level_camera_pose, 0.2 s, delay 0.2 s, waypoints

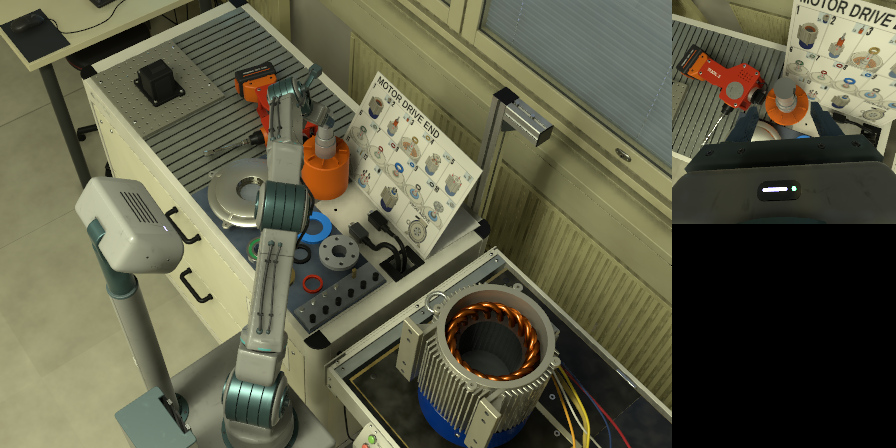R -23 1488 1412, 28 82 50, 87 0 -49, 75. Base. Camera 1798, 1 81 59, 100 -2 0
R494872603528582550587500451075 B500500500

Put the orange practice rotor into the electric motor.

R497877606528582550587500451075
